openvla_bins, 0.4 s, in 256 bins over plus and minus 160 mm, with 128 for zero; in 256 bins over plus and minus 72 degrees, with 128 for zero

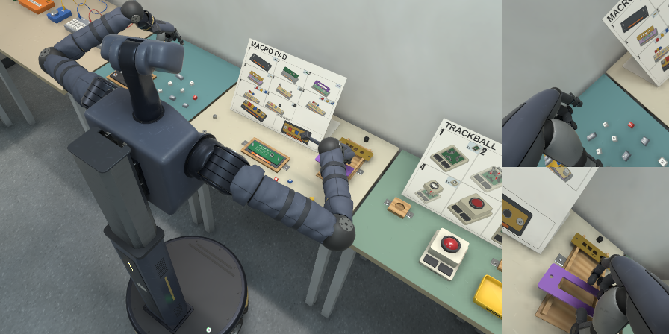R 299 -7 1508, 1 62 78, 63 -61 48, 25, tips 17 20 107, 16 74 108, 6 45 63, -10 42 57, -22 41 51. L -308 -447 1599, 1 62 78, -72 55 -42, 72, tips 15 12 123, 15 -105 124, 6 -44 75, -10 -40 66, -22 -39 60. Base. Camera 1236, -1 -62 -78

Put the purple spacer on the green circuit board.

63 106 141 130 125 129 24 128 128 128 128 128 128 128 128 128 128 128 128 128 128 128 128 128 128 128 128 128 191 128 128 128 128 128 128 128 128 128 128 128 128 128 128 128 128 128 128
